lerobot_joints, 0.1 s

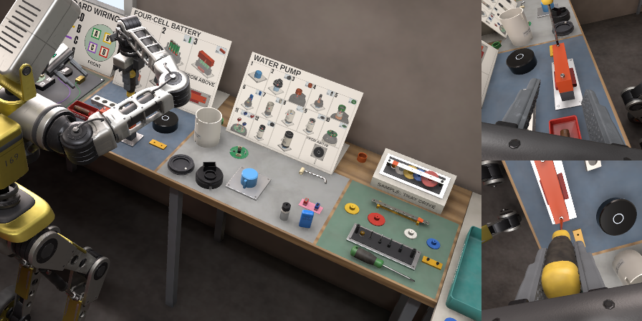R joints 104 23 -88 91 -77 97 -21, 443 -59 238, 0 0 -100, 100 1 0, 29. L joints 28 51 -21 104 -65 74 -85, 424 160 166, 5 -91 -42, -92 12 -37, 50. Torso joints 382. Base. Camera -789 -1109 1381, 67 33 -67, 53 -84 11
{"right_j1.pos": 104.2, "right_j2.pos": 22.6, "right_j3.pos": -88.0, "right_j4.pos": 90.9, "right_j5.pos": -76.8, "right_j6.pos": 97.1, "right_j7.pos": -21.2, "right_grip.pos": 27, "left_j1.pos": 27.7, "left_j2.pos": 51.4, "left_j3.pos": -21.2, "left_j4.pos": 103.5, "left_j5.pos": -65.0, "left_j6.pos": 73.8, "left_j7.pos": -85.0, "left_grip.pos": 46, "t1.pos": 382.4, "forward.pos": 0.0, "left.pos": 0.0, "turn_left.pos": 0.0}

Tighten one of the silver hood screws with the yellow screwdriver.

{"right_j1.pos": 105.4, "right_j2.pos": 22.7, "right_j3.pos": -90.0, "right_j4.pos": 91.2, "right_j5.pos": -75.8, "right_j6.pos": 95.7, "right_j7.pos": 9.3, "right_grip.pos": 0, "left_j1.pos": 27.9, "left_j2.pos": 51.3, "left_j3.pos": -21.3, "left_j4.pos": 103.5, "left_j5.pos": -65.0, "left_j6.pos": 73.9, "left_j7.pos": -84.9, "left_grip.pos": 46, "t1.pos": 382.1, "forward.pos": -0.1, "left.pos": 0.0, "turn_left.pos": 0.0}
